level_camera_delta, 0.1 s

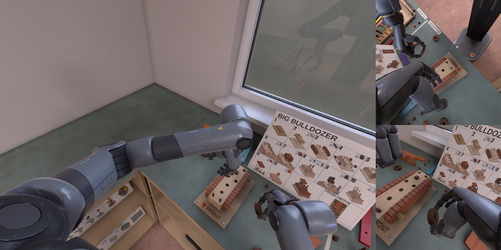R 264 636 261, -39 92 2, 51 20 83, 24, tips 14 17 123, 26 70 125, 6 45 64, -13 42 57. L 107 544 387, -42 83 37, -62 -56 55, 42, tips 17 -17 123, 26 -76 125, 6 -76 125, -15 -76 121. Base. Head 24 42. Camera 728, 0 67 74, 100 0 0

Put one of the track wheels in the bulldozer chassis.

R487499499503511514485t501508499i499492498m500500500r500499500 L500500500500500500499t500500500i500501500m500500500r500500500
